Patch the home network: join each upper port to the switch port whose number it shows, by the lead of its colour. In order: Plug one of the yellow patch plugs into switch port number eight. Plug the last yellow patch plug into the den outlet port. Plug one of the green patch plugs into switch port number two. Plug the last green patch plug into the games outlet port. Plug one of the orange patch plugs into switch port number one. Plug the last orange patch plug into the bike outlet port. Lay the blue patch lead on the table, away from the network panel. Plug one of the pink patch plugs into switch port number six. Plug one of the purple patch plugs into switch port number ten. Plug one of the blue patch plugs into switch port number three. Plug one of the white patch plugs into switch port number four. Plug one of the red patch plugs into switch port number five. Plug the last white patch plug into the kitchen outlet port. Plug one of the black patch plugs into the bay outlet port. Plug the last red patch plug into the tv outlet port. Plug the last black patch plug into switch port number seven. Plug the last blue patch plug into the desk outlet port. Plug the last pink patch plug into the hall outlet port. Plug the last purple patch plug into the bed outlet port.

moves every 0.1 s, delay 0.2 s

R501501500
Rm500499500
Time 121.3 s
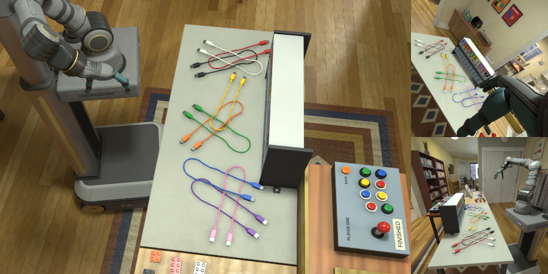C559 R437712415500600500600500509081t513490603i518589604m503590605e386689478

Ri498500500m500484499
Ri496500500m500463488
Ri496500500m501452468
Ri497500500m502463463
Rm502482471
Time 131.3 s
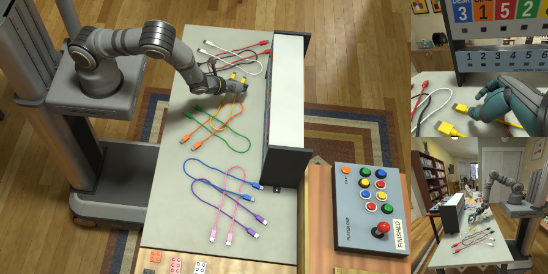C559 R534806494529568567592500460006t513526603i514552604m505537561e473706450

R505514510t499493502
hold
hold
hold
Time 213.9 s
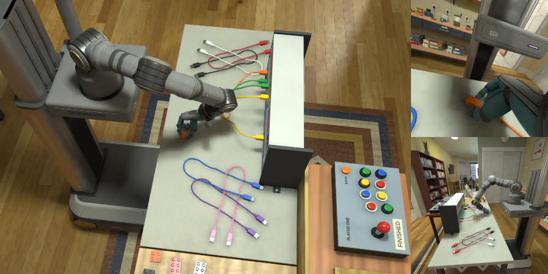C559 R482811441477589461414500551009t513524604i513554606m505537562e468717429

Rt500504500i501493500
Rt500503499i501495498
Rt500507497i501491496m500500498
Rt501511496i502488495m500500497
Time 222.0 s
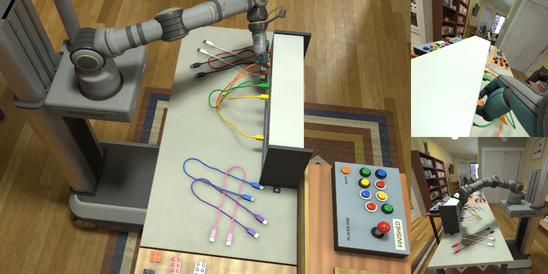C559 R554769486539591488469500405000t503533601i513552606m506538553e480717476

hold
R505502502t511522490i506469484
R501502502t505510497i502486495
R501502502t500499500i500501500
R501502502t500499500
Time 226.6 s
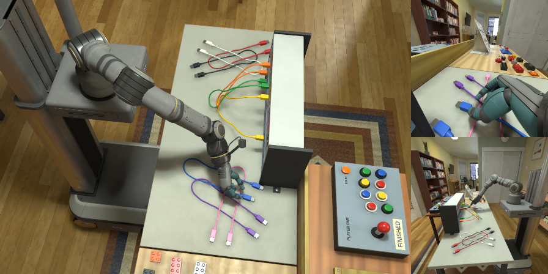C559 R530807383561576479468500405010t513523604i513555605m505536562e458718418

hold
hold
hold
Rt500504500i500496500
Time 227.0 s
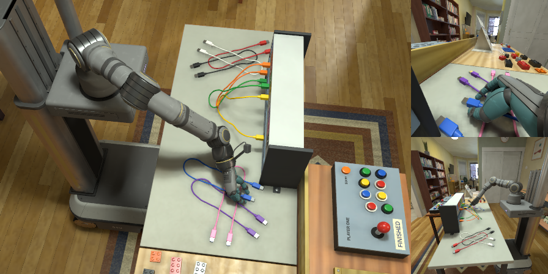C559 R533811382562576479468500405012t513522605i513557606m506537562e460722419

Rt500506500i500493500
hold
Rt500506500i501493500
Rt499502499i500496499
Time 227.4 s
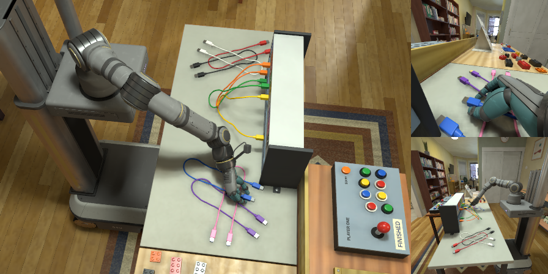C559 R533811382562576479468500405006t513526605i513553606m506537562e460722419

Rt500506498i501493497m500500499
Rt500510497i501489496m500500497
Rt501511496
R502501499t500507498i501494498m500500497
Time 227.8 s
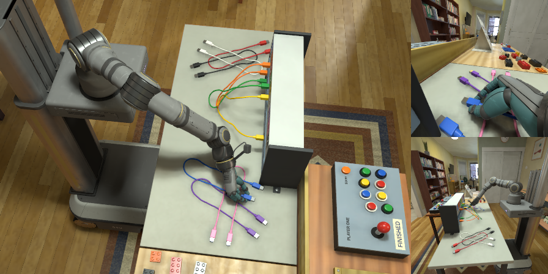C559 R533811382562576479468500405004t513527605i513550606m506537562e460722419

R502495499t500506498i501495498m500500497
R502487499
R502481500m500500497
R502481500e487477496
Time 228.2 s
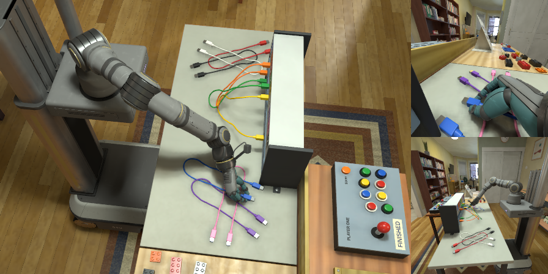C559 R533810382562576479468500405004t513527604i513550605m506537558e460720419

R502486499
R502493499
hold
hold
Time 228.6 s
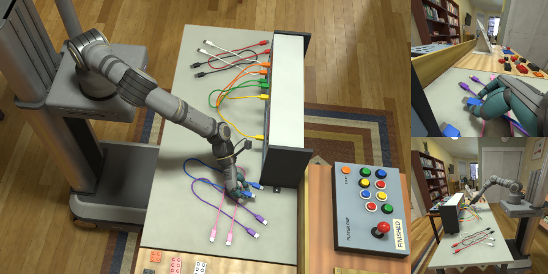C559 R533804382562576479468500405004t513527604i513551605m506537556e458717418

hold
R500496504
R498488509
R495476517500499500500
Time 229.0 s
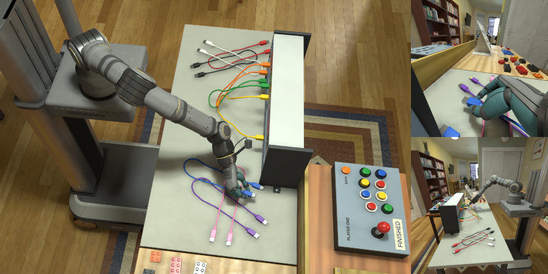C559 R532803382562576479468500405004t513527604i513551605m506537556e458716418

R492464524
R490455530500498500500
R488450534500497501500t501506499
R487449536t502507498i501493498e470445519
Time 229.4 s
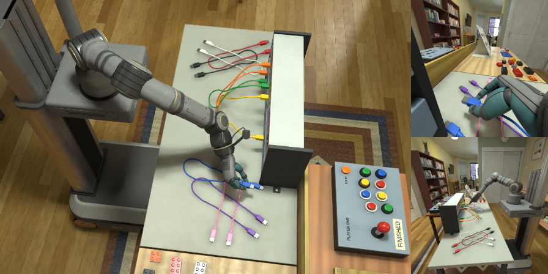C559 R530793389562576479469500405004t513527604i513551605m506537556e455706420

R487449536501497501500t501509498i501492498m500501499
R487448536t501510497i501491497m500501498
R488448537500497500500t501511497i502489497
R488452539500497500500i502488496m500500498
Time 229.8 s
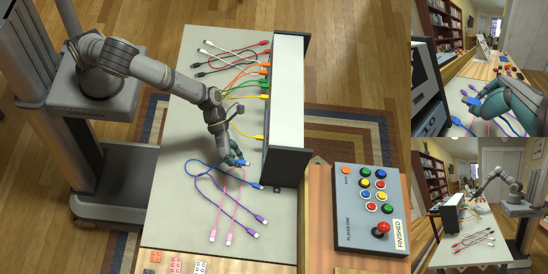C559 R525776400562576482472500404004t513528604i513551605m506538555e448691426

R488459542500497501500
R488472548500497501500t501511496e473466538
R489484555500497501500
R490496559500497500500
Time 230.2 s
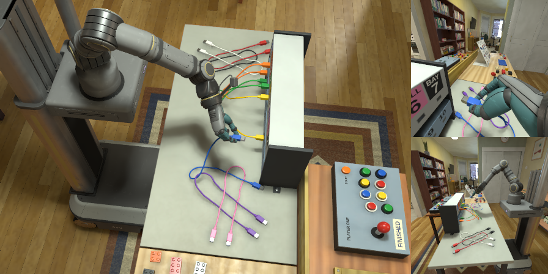C559 R521762414563576484475500403004t513528604i513550605m506538553e440679437

R490502562500497500500
R490506564501497500500
R490507565501497500500t502510497i502490497e501492522
R490508567501497500500t501507498i501493498e505495519
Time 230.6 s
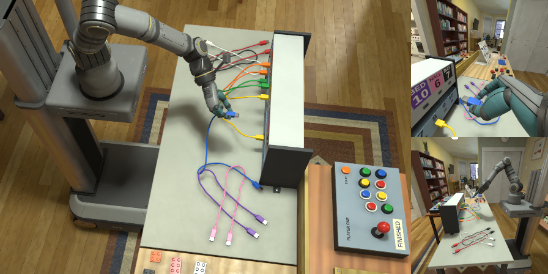C559 R517761433563576485478500402004t513528604i513550605m506538553e440676444

R489508567500497501500t501505499i500495499m500500501e510498517
R489508566500497501500e513501518
R491508564500497500500m500500502e517504518
R497512562501497500500e524509518
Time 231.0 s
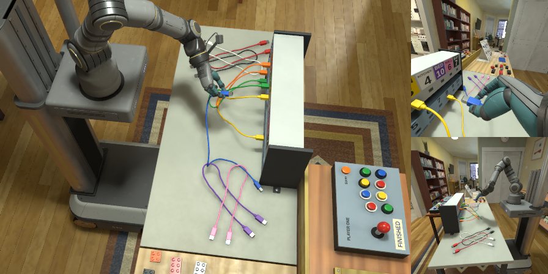C559 R513762455564576488481500402004t513527604i513551606m506538554e446677448

R505516558501496500500e531516518
R517523549501496500500
R527530538500496501500
R535537523500497500500
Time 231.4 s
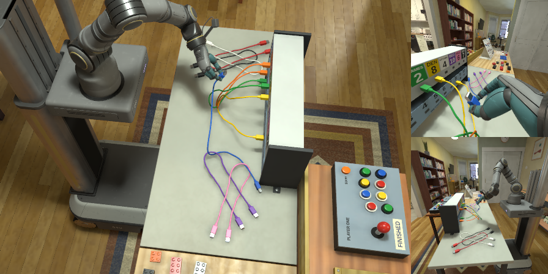C559 R513766473564576490485500401004t513527604i513551606m506538555e458683453

R540541511500497500500i501493498
R542543502t501507498i501492497
R543543497t501508498i501491497m500500499
R543541495t502509497i502490496
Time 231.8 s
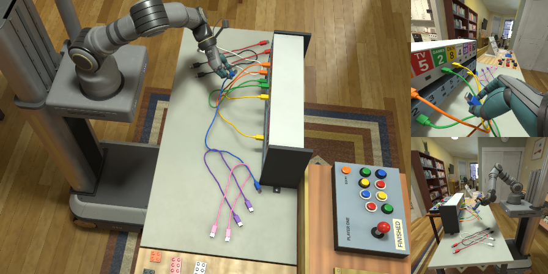C559 R525778479564576492488500401004t513527604i513551606m506538555e470695457

R542537494t502511497i502489497m500500498
R538528495t501512497i502488496
R533518495
R525510496t500510497i501489496
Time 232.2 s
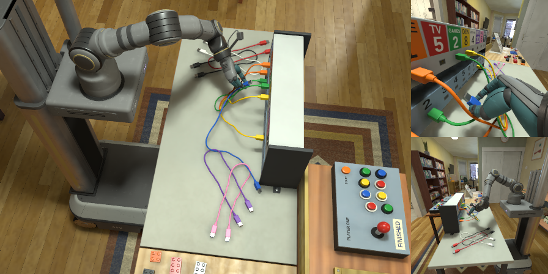C559 R538790478564576492488500401004t513527604i513550606m506538554e476707460

R518505497t500507498i501492498
R511503498t501506498i501493498m500500501e500500497
Rm500500502
hold
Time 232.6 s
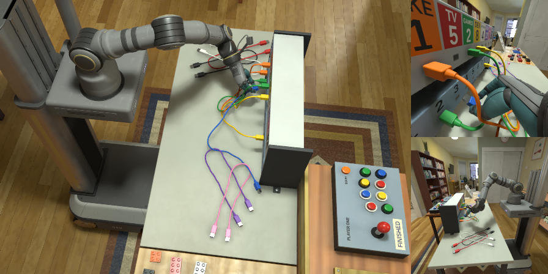C559 R544792477564576492489500401004t512527605i513550606m506538553e478710460

R503501500
hold
hold
hold
hold
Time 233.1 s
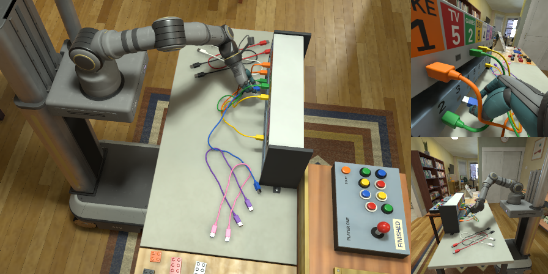C559 R544792477564576493489500401004t512527604i513550606m506538555e478711460

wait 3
R502503500500504502500
R501504500501507504500
R501504500501509505500
R501504500501509505500
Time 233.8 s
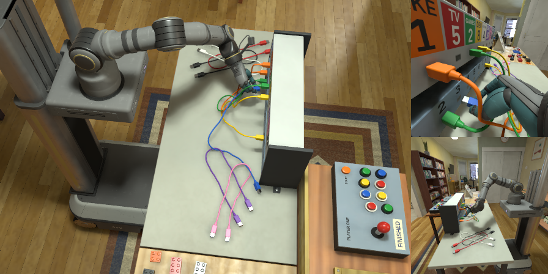C559 R544792477563577491486500401004t512527604i513550606m506538555e479712460

R502504500501506504500
hold
hold
hold
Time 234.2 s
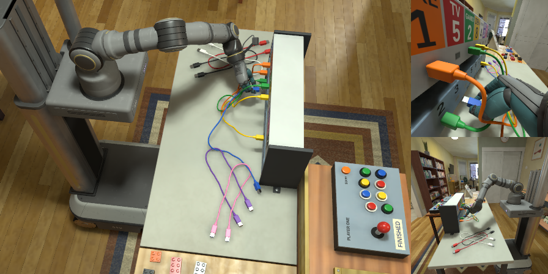C559 R544793477559580487478500402004t512527604i513550606m506538555e479714462

hold
hold
hold
hold
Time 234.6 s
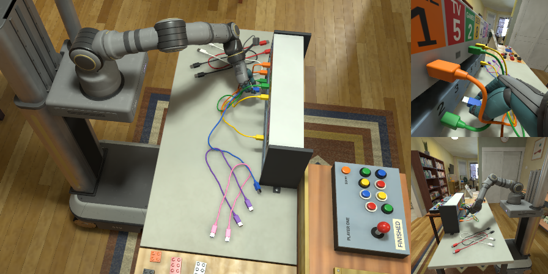C559 R544793477558580487478500402004t512527604i513550606m506538555e479714462

hold
R505502499
R509502498
R511502498
R512502498
R511502499
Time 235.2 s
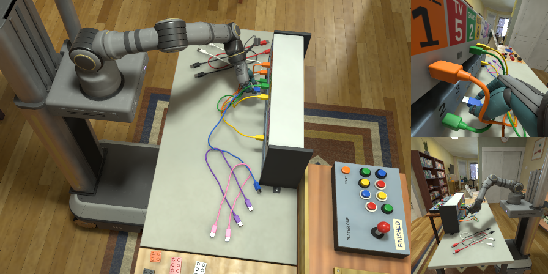C559 R545793476558580487478500402004t512527604i513550606m506538555e480715462

R510502499
hold
hold
Rt502507499i501492498
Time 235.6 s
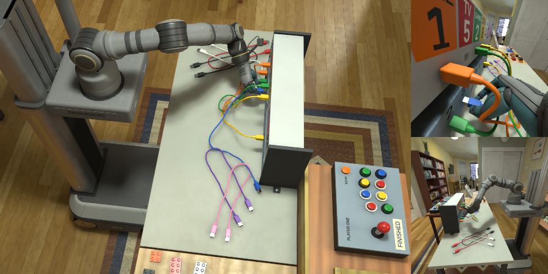C559 R548793476558580487478500402004t511527604i513550606m506538555e480716463

Rt502508498i501491497
Rt503510498i502489497m500500499
Rt503510497i502488496
R505501500500502500500t504519493i504480492
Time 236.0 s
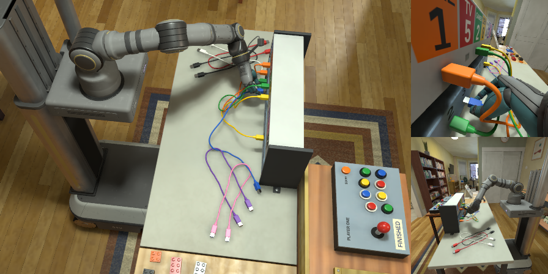C559 R548793476558580487478500402004t511528604i513550606m506538555e480716463

R507500501500505500500t505529486i506470484
R509499502500507500500t506533483i507466480
R510499503500508499500m500500499
R511499503500508499500
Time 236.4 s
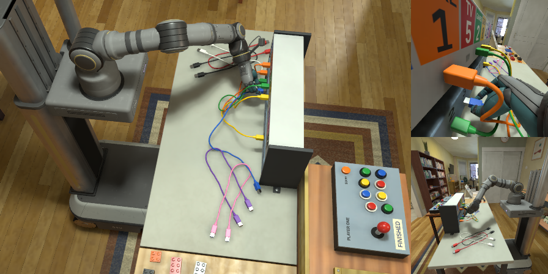C559 R548792476558580485474500403001t508530603i513550606m506538554e480717464

R512500504500508499500i507465479
R513500503500507499500
R513501503500507499500
R514501504500507499500
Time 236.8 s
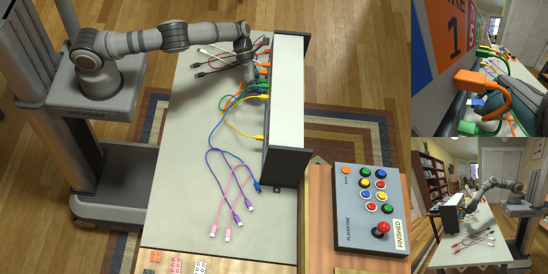C559 R550792476556580479465500406000t504534602i513552606m506538553e481720467

R514502504
R515502504500503499500
R504502500500501501500
hold
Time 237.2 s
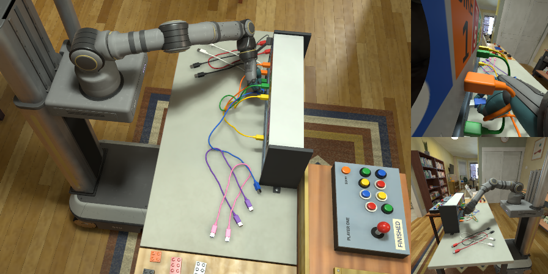C559 R551792476556579477461500408000t501538600i514553607m506538553e482723469

hold
R504503501
hold
hold
R503502501
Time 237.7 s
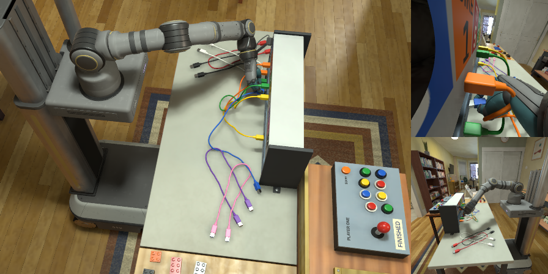C559 R551792476555580476460500408000t501537600i514552607m506538553e482723469

hold
R502502500500499500500t515524489
R500502500500497500500t514519492i505468484m500500499
R498502500500494500500t513515495i504472487
R494503500499490500500t513513496i503476490
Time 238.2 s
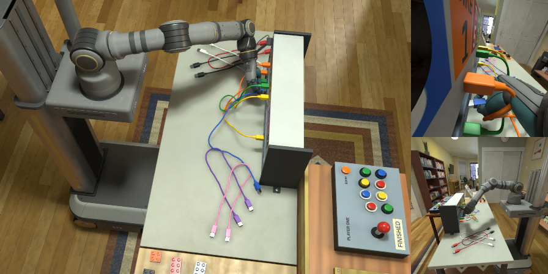C559 R551792476555580476460500408000t501536600i514552606m506538553e481722468

R491503499499487500500t512512497i503478492
R487503499499485501500t511511497i502480493
R487503498500484501500
R488503498500485501500i503483494
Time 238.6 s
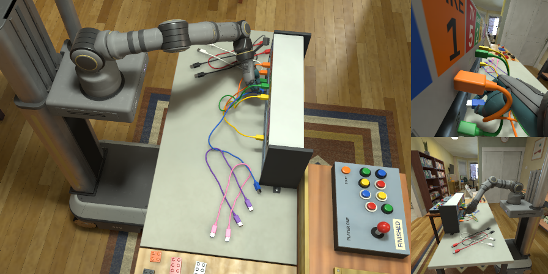C559 R548792476558579482471500404000t503531603i513550606m506538552e480716464

R491503498500487501500t509515496
R494503499500491500500t509514496i503485494
Rt508510498i502488496
Rt507508498i501491497m499500501
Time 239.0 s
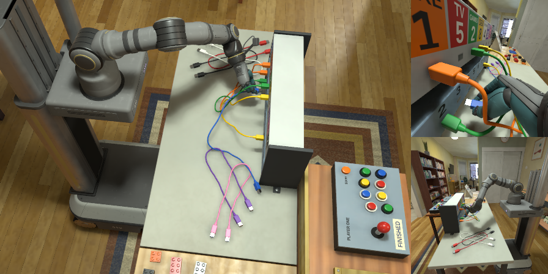C559 R544792476560580491486499401002t506528604i513549606m506537552e478711460

R501502499m499500502
Rt506509498
Rm500500502
hold
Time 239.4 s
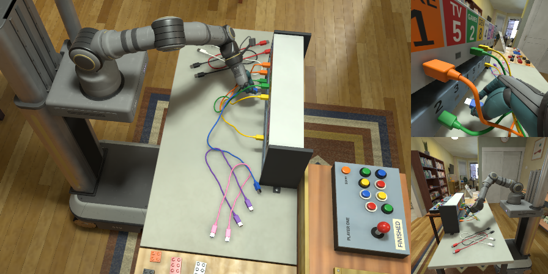C559 R544792476560580493489499401004t508527605i513549606m505537554e478710459

hold
R503501501501501501500
R505500502501502501500
R507499503501503501500
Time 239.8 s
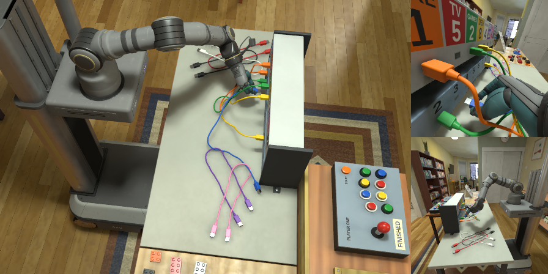C559 R543792476560580493489499401004t509526605i513549606m505537555e478710459

R507499503500503501500
hold
R504500501
hold
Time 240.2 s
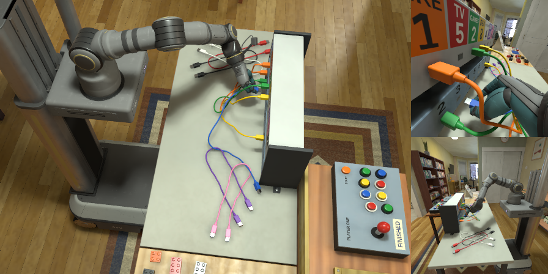C559 R545792477559580492486500401004t509526605i513549606m505537555e479711461

hold
R502502500
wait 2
R506502499
R509502498
R511502498
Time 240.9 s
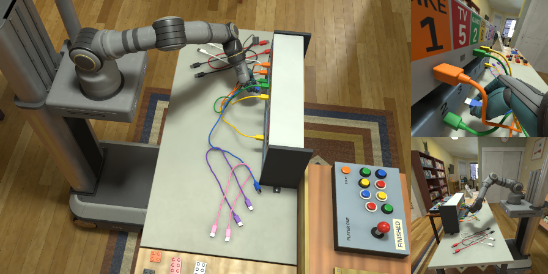C559 R545791477559580491486500401004t509526605i513549606m505537555e479712461

R511502498
R511501499
R511501499
hold
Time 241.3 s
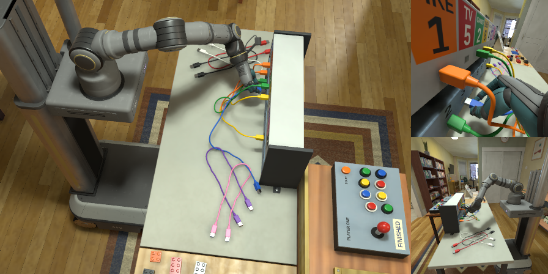C559 R548792476559580491486500401004t509526605i513549606m505537555e479713461

hold
Rt504511498i502490497m500500501
Rt504512497i502489496m500499500
Rt504513497i502488496m500500499
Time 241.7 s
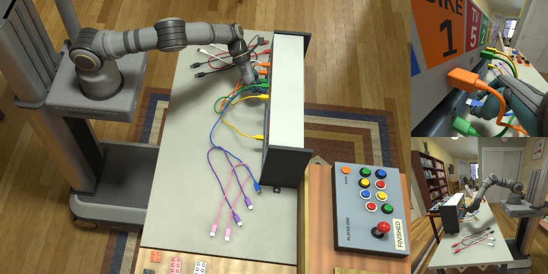C559 R549791476559581491486500401004t509527605i513549606m505537555e479713462

Rt504514496i502486495m500500498
Ri502485495
Rt505515496
Rm500500499
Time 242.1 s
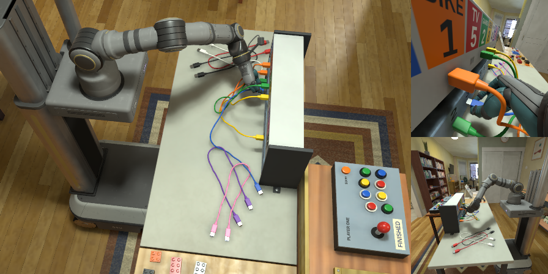C559 R549791476559581491486500401003t509527605i513549606m505537554e479714462

R504502499500501499500t506520493i504479491
R506501500500504499500t507530487i506469484m500500501
R508501501500507499500t508536481i508464478m500501500
R510501502500509500500
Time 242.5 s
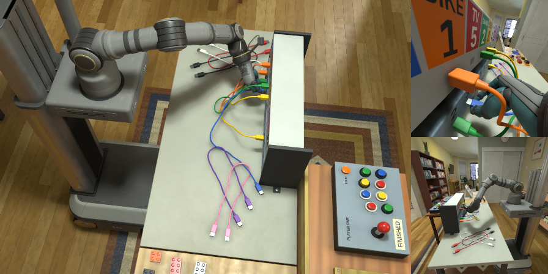C559 R549791476559580491485500401003t509528605i513549606m505537553e479714462

R511501502500509500500m500500499
R512502502500508500500t511533482
R513502502500507499500
R514502503500507499500t514531484
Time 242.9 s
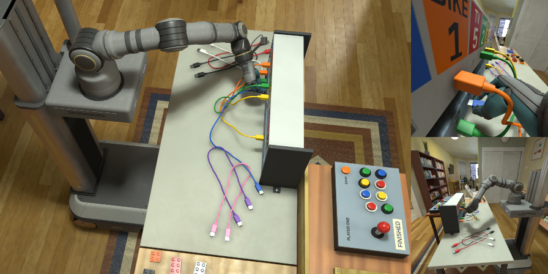C559 R551791476558580485476500403000t505531603i513550607m505538553e481717465

R515502502500506499500t512530484
R515502502500505499500
R516503502
R516503501501502500500
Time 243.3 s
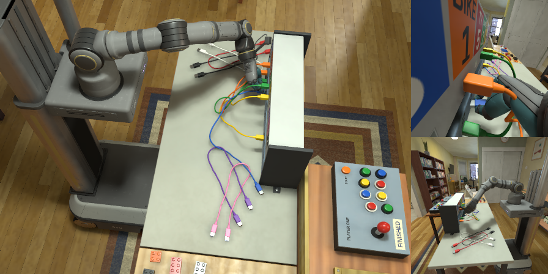C559 R552791476557580481468500405000t501536601i513552607m505538553e481721468

R517503501
hold
R505504500500500501500
Rt517523489
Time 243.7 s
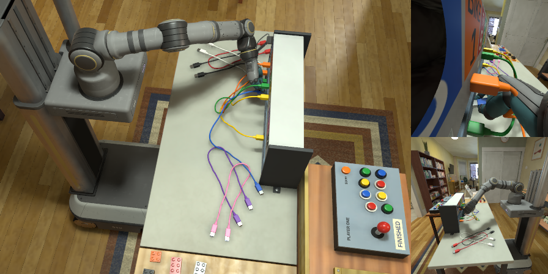C559 R553791477557579480466500406000t499539599i513554607m505538553e481722470

hold
hold
R506503500
hold
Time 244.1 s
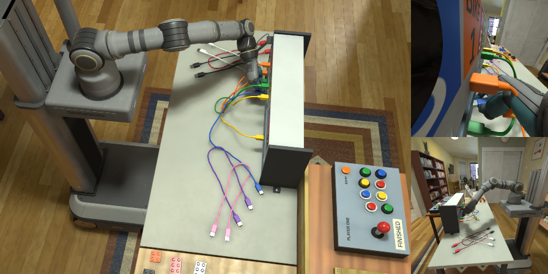C559 R553791477557579479466500406000t499539599i513553607m505538553e481721469

hold
R504504499501500501500t516519492i506464482
R502505499t515517493i506466483
R501505499t514513496i504472488m500500501
R501505499t512500501i501488495m500500503
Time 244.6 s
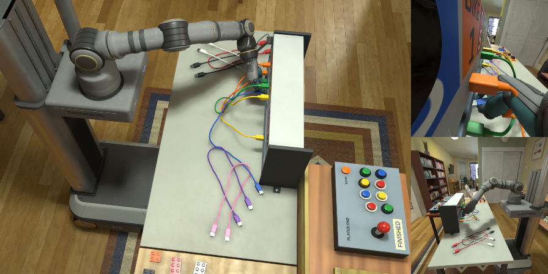C559 R552791476557580480466500406000t500538600i514553607m505538553e481721468

R497505499499496498500t510488503i499502498m500500506
R492505500498491494500t510486503i499505498m500499508
R482505500497485489500t510488502i499506499
R473506500497481485500t507498501i499500500
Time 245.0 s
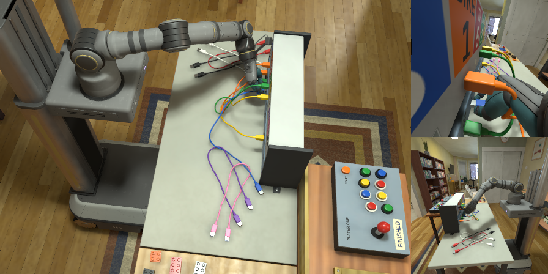C559 R551792476559578481469500405006t508527603i513553605m505537558e481719467

R476505500498483487500t503509499i500491499
Rt500502500i499500500m500500501
Rt499505500i501497500
R501503500t499502501i500497501
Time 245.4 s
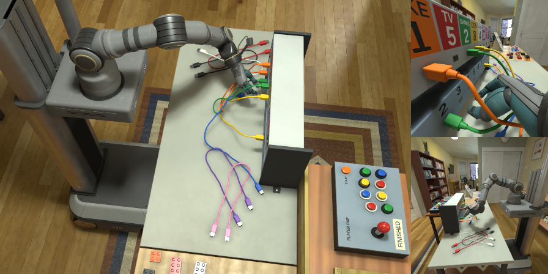C559 R544792477572568491487500401003t514528604i513551605m505536562e479711463

Ri500496500
R503502500t499504500i500495500
R504501500t500505500i501494500
R505501501t500505500
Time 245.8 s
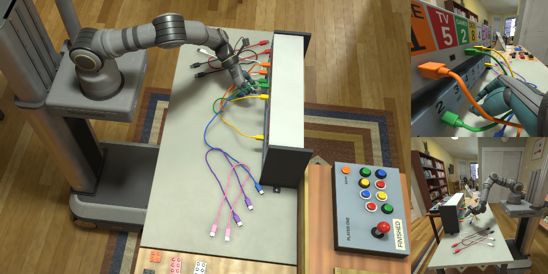C559 R544793477573568492488501401000t513530605i513549605m505536562e478711463

R506501501t500505500i501494499
R507501501t500505500i501493498
R509501501t500506500i501494498
R510501501t500507499
